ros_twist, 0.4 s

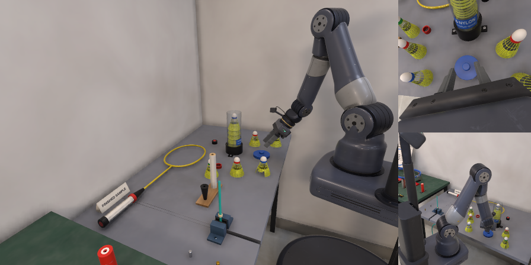R 425 -24 76, 53 34 -77, 54 -84 0, 46. Base. Camera -30 882 526, 66 -66 -36, -72 -69 -6

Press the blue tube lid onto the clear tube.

twist: {linear: {x: 0.035, y: 0.024, z: -0.092}, angular: {x: 0.00, y: 0.00, z: 0.02}}
gripper: {position: 0.036}
cmd_vel: {linear: {x: 0.000, y: 0.000}, angular: {z: 0.000}}
